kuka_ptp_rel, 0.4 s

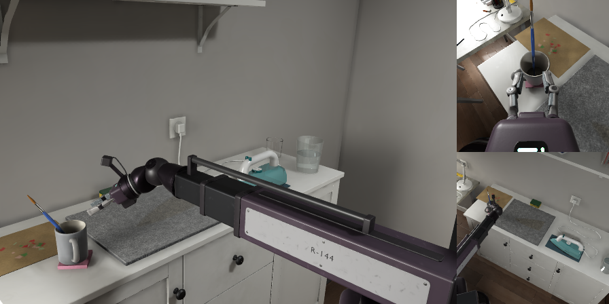R joints 43 89 76 52 -55 114, 691 -436 164, 86 9 -51, 10 -99 0, 32. Torso joints 566. Camera 367 547 660, -2 -95 -32, -100 1 3

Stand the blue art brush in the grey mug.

PTP_REL {A1 0.85, A2 -4.5, A3 -4.4, A4 0.46, A5 -0.63, A6 -0.69}
